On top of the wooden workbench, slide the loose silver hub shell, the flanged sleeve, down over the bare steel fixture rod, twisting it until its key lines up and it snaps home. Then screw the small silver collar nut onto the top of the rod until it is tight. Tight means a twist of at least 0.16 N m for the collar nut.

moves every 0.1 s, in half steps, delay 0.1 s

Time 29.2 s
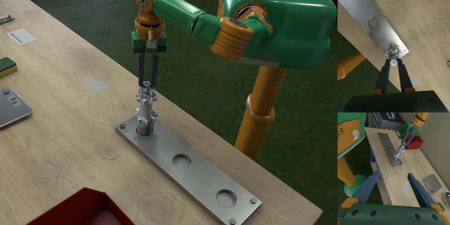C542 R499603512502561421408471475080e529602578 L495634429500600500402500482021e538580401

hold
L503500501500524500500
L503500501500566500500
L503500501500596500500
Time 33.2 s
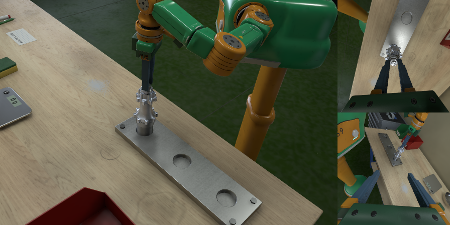C542 R499603512502561421408471475080e529602577 L495635429500600500470500405021e536589400

L500502500498434501500
L500502500500404500500
L501500502501390502500
L503498501501388502500e501490502
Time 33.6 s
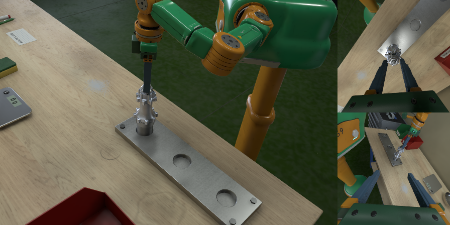C542 R499603512502561421408471475080e529602577 L494635429500600500523500403035e535589400

L504498500501388502500
L504500500501388502500
L504500500500390500500
L503500501500390500500
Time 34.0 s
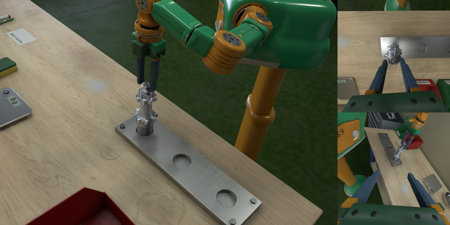C542 R499603512502561421408471475080e529602577 L495635429500600499587500450035e536588400

L503500501501390502500
L503500501501388502500
L503500501501388502500e502494499
L503500501501390502500
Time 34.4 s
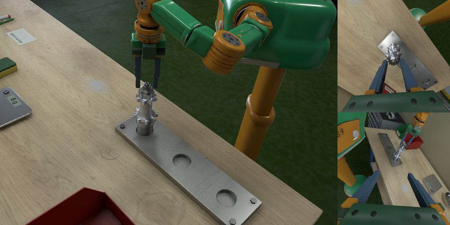C542 R499603512502561421408471475080e529602578 L494635429500600499596500529035e536588400

L503500501501388502500
L503500501501390502500
L503500501501390502500
L503500501501388502500
